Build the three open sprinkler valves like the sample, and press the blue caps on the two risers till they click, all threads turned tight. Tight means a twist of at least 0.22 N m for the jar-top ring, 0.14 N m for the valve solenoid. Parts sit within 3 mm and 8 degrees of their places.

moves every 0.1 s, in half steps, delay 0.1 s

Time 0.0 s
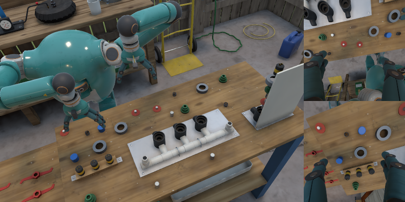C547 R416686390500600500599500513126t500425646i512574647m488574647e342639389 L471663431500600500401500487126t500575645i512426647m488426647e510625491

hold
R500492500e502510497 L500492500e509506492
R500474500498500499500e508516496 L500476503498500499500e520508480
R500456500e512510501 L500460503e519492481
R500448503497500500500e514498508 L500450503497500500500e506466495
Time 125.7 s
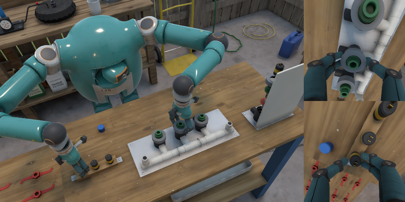C547 R410708355500600500580500440030t500476645i512523646m488523646e340653381 L514703396500600500534500406050t500533645i512466646m488465646e555647458

R500500500 L497502499497620499500
L497502499497620499500e501498497
L497502499497620499500
L496502501496618501500
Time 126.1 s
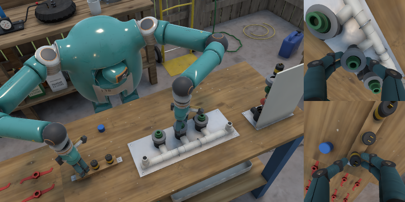C547 R410708355500600500580500440031t500476645i512523646m488524646e340653381 L514703395500600501448501415050t500533645i512467646m488465646e555648457

L497502502496618501500
L497502502497620502500
L498502504497620502500e501496504
L498502504497618502500
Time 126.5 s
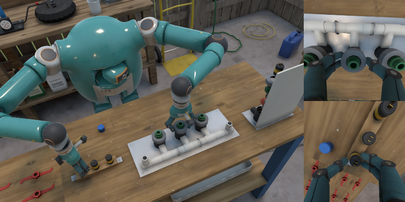C547 R410708355500600500580500440031t500476645i512523646m488524646e340653381 L513703395501600501401501486050t500533645i512467646m488465646e555648457

L499502506497620502500
L499502506498620504500
L502502506499620503500
L502502506498618501500
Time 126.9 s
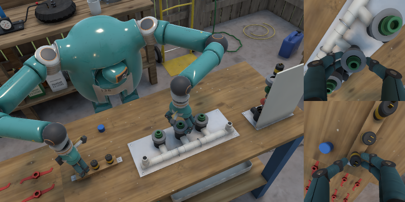C547 R410708355500600500580500440031t500476645i512523646m488524646e340653381 L513704396501600500428501569050t500533645i512467646m488465646e555648458

L503502505498618501500
L503502505499620503500e503496505
L505502504501618502500
L505502504500610500500
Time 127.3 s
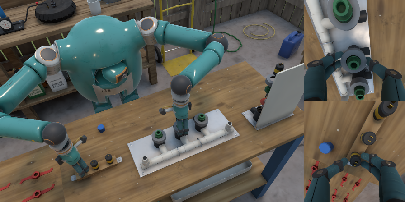C547 R410708355500600500580500440031t500476645i512523646m488524646e340653381 L513704396500600499508501600050t500533645i512467646m488465646e555648459

L505502504500570500500
hold
L504502502503504501500
hold
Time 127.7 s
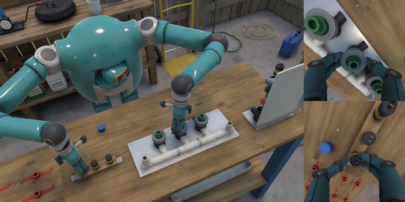C547 R410708355500600500580500440031t500476645i512523646m488524646e340653381 L513704397500600500538501592050t500533645i512466646m488465646e555649459

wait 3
Rt500505500i500496500m500496500 L504500502t500482496i500515497m500515497
R500502500 L504496502t500499500i500501500m500501500
Ri500496500 Lt500502500i500499500m500499500
R500498500t500505500i500496500m500496500 L503498501500490500500t500503500i500498500m500498500
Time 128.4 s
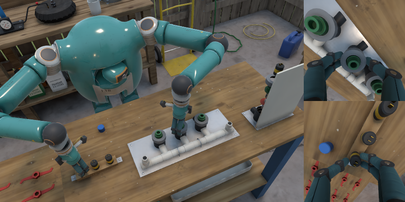C547 R410708355500600500580500440023t500480645i512520646m488520646e340653381 L513703397500600500539500592054t500534645i512464647m488463646e555648459

R501484502t500505500i500496500m500496500 L501498502502450499500t500503500i500497500m500497500
R503466501t500501500i500495500 L500498500502406499500t500506500i500496500m500496500
R509446503500494500500t500506498i500496499m500496499 L499498498502386499500i500496500m500496500
R523430509500484500500t500519491i500486494m500487495 L499500498503384501500i500497500m500499500
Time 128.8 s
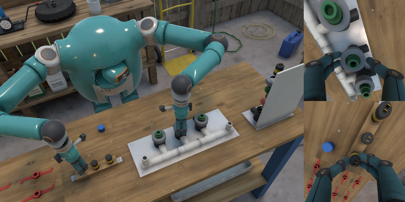C547 R411701356500600500581500441020t500481646i512518647m488519647e340651380 L513703397500600500482500598062t500540645i512461647m488459646e555648458

R548434518500470500500t500530484i500478490m500479491 L499500498501384502500i500499500e499494498
R572446528500460500500t500532481i500475488m500476489 L499502498503382501500
R594468535501454502500t500531482m500476489e584488474 L499500498503382501500
R607484541501450502500t500530483i500475488e597488475 L501500497502382499500
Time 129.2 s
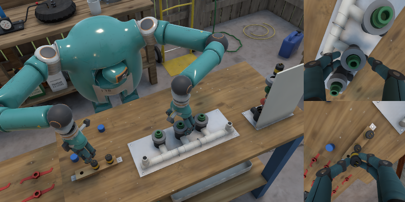C547 R425690361500600500594500465016t500485644i512518646m488518646e354647376 L513703396500600501413499549065t500541645i512459647m488459646e555648458

R614494543500448500500m500475489e601480482 L501500497502384499500
R614500543500448500500e606484489 L501502497503384501500
R613496542499448498500e607492497 L501496497500382500500
R609504542500448500500e604502504 L502502499502382499500
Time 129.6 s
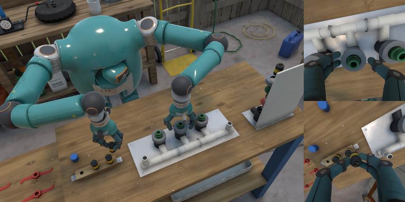C547 R450689370500600500600500504016t500485644i512518646m488518646e377644373 L513703396500600500407500464065t500541645i512459647m488459646e555647458

R595506537499452498500 L503500498502384499500
R576510530499458498500 L502502499503384501500
R552510520499470498500 L502498499503384501500
R529512511500482500500 L503498501503382501500
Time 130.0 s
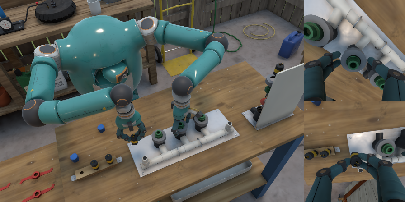C547 R467691377500600500594500535016t500485644i512518646m488518646e394645375 L514703395500600500468500405065t500541645i512459647m488459646e555647458

R512510504500492500500 L501500502502382499500
L501500502502384499500
R500500500 L501500502502384499500
L502500503503384501500
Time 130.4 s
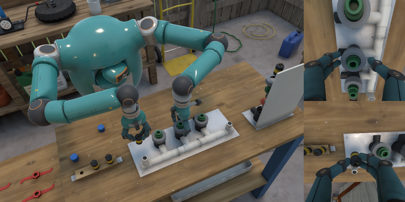C547 R469692378500600500592500538016t500485644i512518646m488518646e395645376 L514703396500600500552500415065t500541645i512459647m488459646e555647458

L502500503503382501500
L501500502502382499500e502492503
L499500503502382499500
L499500503503384501500
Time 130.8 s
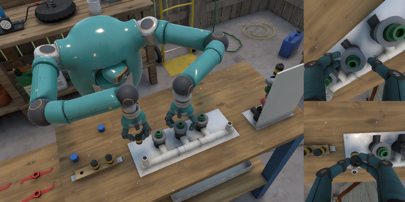C547 R469692378500600500592500538016t500485644i512518646m488518646e395646376 L514703396500600500599500486065t500541645i512459647m488459646e555646459

L499500503503384501500
Rt500529484i500474488 L499502503502390499500
L498500501500432500500
L500500500500476500500
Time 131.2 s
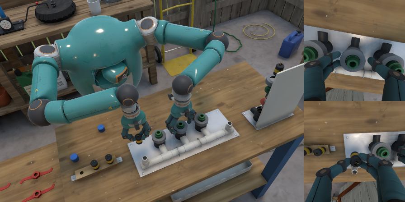C547 R469692378500600500592500538016t500485644i512517646m488518646e395646376 L514703397500600500584500555065t500541645i512459647m488459646e556646459

L500500500500496500500
hold
Lt500496501i500504500m500504500
Lt500495501i500505500m500505500
L500502500i500505500m500505500
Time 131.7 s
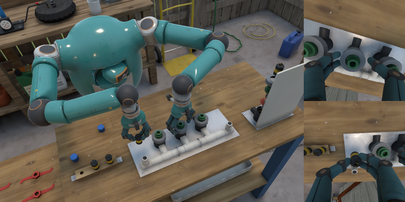C547 R469692378500600500592500538016t500485644i512517646m488518646e395646376 L514703397500600500582500557060t500539646i512462647m488461646e556646459

Lt500495500i500505500m500501500
L500502500500508500500t500495500i500499500
L502502499500548500500t500495500i500499500m500499500
L502502499498592501500t500499500i500501500m500501500
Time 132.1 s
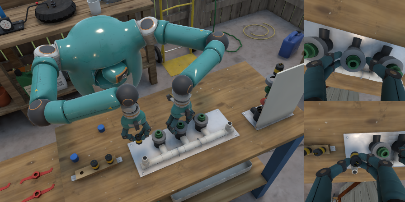C547 R469692378500600500592500538016t500485644i512517646m488518646e395646376 L514704397500600500590500543055t500534646i512462647m488462646e555647459

L502500499498612501500t500488497i500512498m500511499e500496500
L501500497497618499500t500475492i500522496m500522496
L501500497497618499500t500466486i500528493m500529493
L501500497497618499500
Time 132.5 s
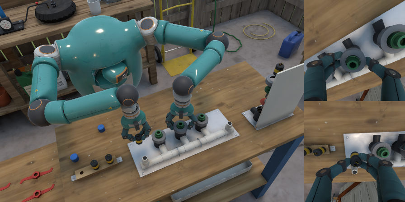C547 R469692378500600500592500538016t500485644i512517646m488518646e395646376 L514704396500600500592500460050t500532645i512465646m488464646e555647459

L501500497497618499500t500465486i500527492m500529492
L499500498497618499500
L497500499497618499500e498496497
L497500499497618499500
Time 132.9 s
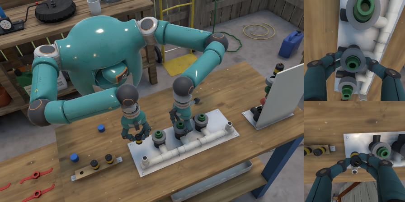C547 R469692378500600500592500538016t500485644i512517646m488518646e395646376 L514704395500600500527500404050t500532645i512466646m488464646e555647458

L497500499497616499500
L497500502497618499500
L497500502497618499500
Rt500528485m500475488 L497500502496618501500
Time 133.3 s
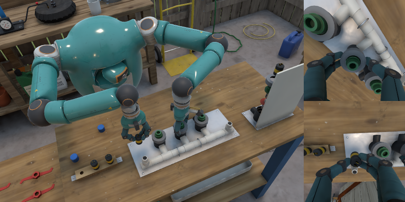C547 R469692377500600500592500538016t500485644i512517646m488518646e395646376 L513704395500600501444501417050t500532645i512466646m488464646e555648457

L498500504497618502500
L498500504497618502500e502494503
L498500504497618502500
L499498506497618502500
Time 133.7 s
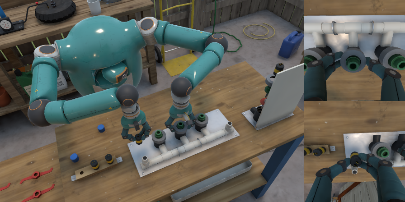C547 R469692378500600500592500538016t500484644i512517646m488517646e395646376 L513704396501600500400501491050t500532645i512466646m488465646e555648457

L501500504497618502500
L502500506498618501500
L503498505498618501500
L503500505499616503500e502496506
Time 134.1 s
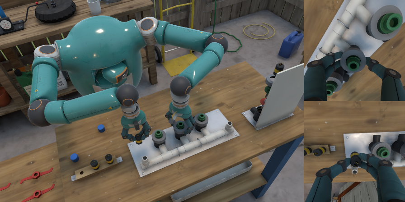C547 R469692378500600500592500538016t500484644i512517646m488517646e395646376 L513704396501600500430501571050t500532645i512466646m488465646e555649458

L505500504499616503500
L505500504498618501500
L505500504498618501500
L506498501500610500500
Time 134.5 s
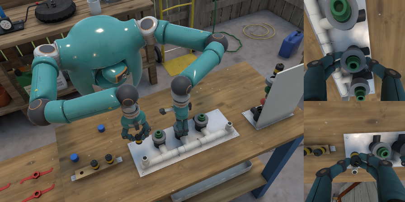C547 R469692378500600500592500538016t500484644i512517646m488517646e395645376 L513704397500600499510501600050t500532645i512466646m488464646e555649459

L504498502500570500500
L503498501
hold
hold
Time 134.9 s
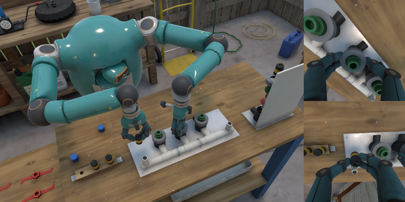C547 R469692378500600500592500538016t500484644i512517646m488517646e395645376 L513704397500600500540500592051t500532645i512465646m488464646e555649459

Lt500482495i500514498m500515498
L503496501t500501500i500501500m500501500
Lt500502500i500499500m500499500
L503498501502492499500t500503500i500498500m500498500
L500498500502450499500t500503500i500497500m500497500
L497498499502406499500t500507500i500495500m500495500
Rt500528486i500473487 L497500499503386501500i500495500e500494500
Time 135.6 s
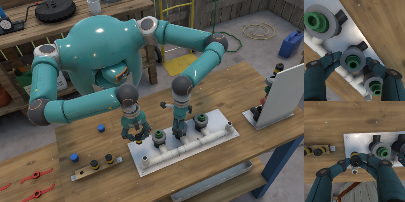C547 R469692378500600500592500538016t500484644i512517646m488517646e395645376 L513704397500600500515500599057t500536645i512462647m488461646e555649459

L499500498501384502500i500497500m500499500
L499500498500384500500i500499500
L499500498502382499500i500501500
L498500497503382501500
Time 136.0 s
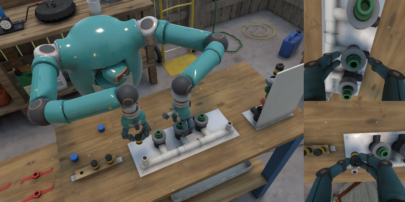C547 R469692378500600500592500538016t500484645i512517646m488517646e395645376 L513704397500600500434500575066t500541645i512458647m488459646e555648458

L498500497503384501500
L499500498503384501500
L501500497502382499500e502494499
L503500498502382499500
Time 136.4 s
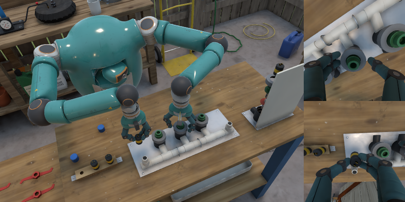C547 R469692378500600500592500538016t500484645i512517646m488517646e395646376 L513704396500600500400500498065t500541645i512459647m488459647e555648458

L503500498503382501500
L503496498501384502500
L502500499502384499500
L503500501502384499500
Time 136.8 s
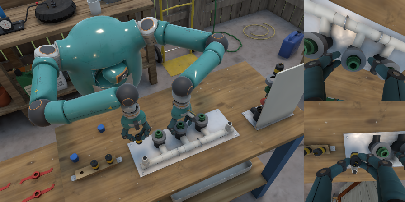C547 R469692378500600500592500538016t500484645i512517646m488517646e395646376 L514704395500600500438500421065t500541645i512459647m488459647e555648458

L503500501503382501500
L501500502503382501500
L501500502503382501500e499492503
L501500502502382499500
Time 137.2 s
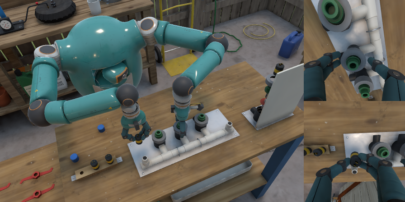C547 R469692378500600500592500538016t500484645i512517646m488517646e395646376 L514704396500600500521500402065t500541645i512459647m488459647e555647458

L503500501502382499500
L501504504503384501500
L501500502503382501500
L499498503503382501500
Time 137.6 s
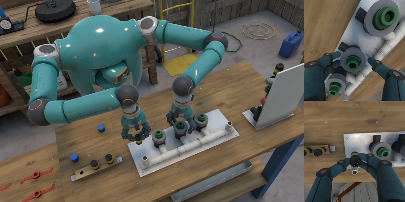C547 R469692378500600500592500538016t500484645i512517646m488517646e395645376 L514704396500600500589500454065t500541645i512459647m488459647e555647459

L499500503502384499500
L499500503502384499500
L499500503503390501500e501492502
L498500501501430502500
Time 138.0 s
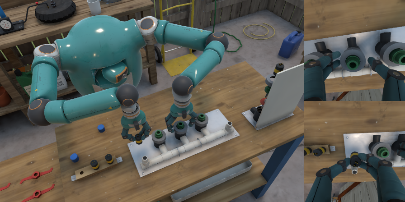C547 R469692378500600500592500538016t500484645i512517646m488517646e395645376 L514704397500600500592500538065t500541645i512459647m488459647e555646459

hold
hold
L500500500500500500500
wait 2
Lt500496500i500504500m500504500
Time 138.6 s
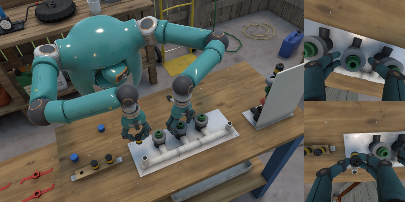C547 R469692378500600500592500538016t500484645i512517646m488517646e395645376 L514704397500600500582500557065t500541645i512459647m488459647e556646459

L500502500t500495500i500505500m500505500
Li500505500m500505500
L500502500500508500500t500495500i500505500m500505500
L503500501499548498500t500495500i500501500m500501500
L503500501499592498500t500495500i500499500m500499500
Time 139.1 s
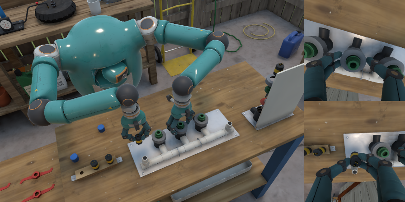C547 R469692378500600500592500538016t500484645i512517646m488517646e395645376 L514704397500600500586500551056t500536645i512463647m488463647e555646459

L502500499498614501500t500499500i500499500m500499500
L501500497498616501500t500489497i500511498m500511498
L501500497497618499500t500476493i500521496m500522496
L501500497497618499500t500466487i500529493m500530492
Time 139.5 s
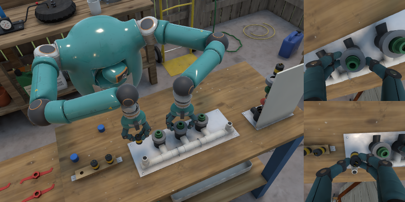C547 R469692378500600500592500538016t500484645i512517646m488517646e395645376 L514704396500600500596500471052t500533645i512464646m488463646e555648459

L499500498497618499500i500527493e499496498
L499500498497616499500t500466487i500527493m500530492
L499500498498616501500
L497500499498618501500
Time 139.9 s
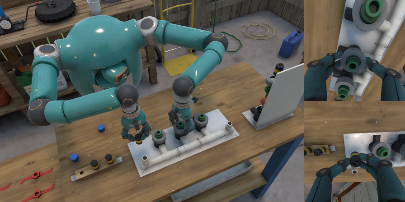C547 R469692378500600500592500538016t500484645i512517646m488517646e395645376 L514705396500600500538500408050t500532645i512466646m488465646e555648458

L497500499497618499500
L497500499497618499500
L497500502497618499500e500496500
L497500502496618501500
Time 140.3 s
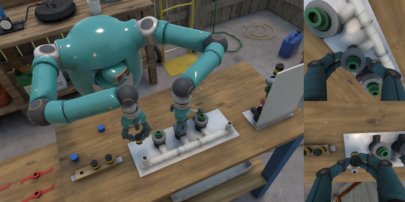C547 R469692378500600500592500538016t500484645i512517646m488517646e395645376 L514705395500600501453501412050t500532645i512466646m488465646e555648457

L498500504497618502500
L498500504497618502500
L498500504497616502500
L499500506497616502500e503496505
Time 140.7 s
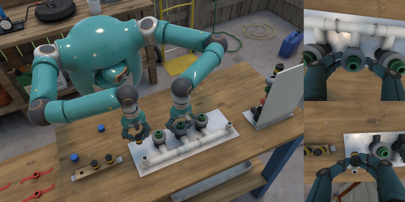C547 R469692378500600500592500538016t500484645i512517646m488517646e395645376 L513705396500600500402501480050t500532645i512466646m488465646e555649458

L501500504498618501500
L501500504498618501500
L502500506497618502500
L503500505499618503500
